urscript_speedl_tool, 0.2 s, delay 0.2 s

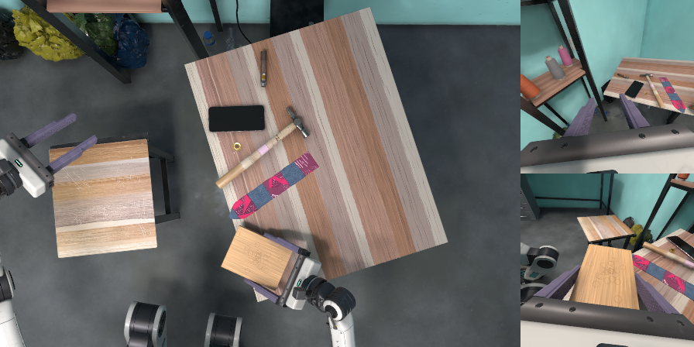R -12 1291 -165, -74 59 33, 41 -1 91, 120. L -405 1042 149, 62 52 59, 69 0 -72, 58. Camera 1933, -1 100 5, 100 1 0

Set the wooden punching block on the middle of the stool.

speedl(in_tool([0.001, -0.008, 0.001, 0.00, 0.00, 0.00]), a=5) # right
rq_move(36) # right
speedl(in_tool([0.000, 0.000, 0.000, 0.00, 0.00, 0.00]), a=5) # left
rq_move(139) # left
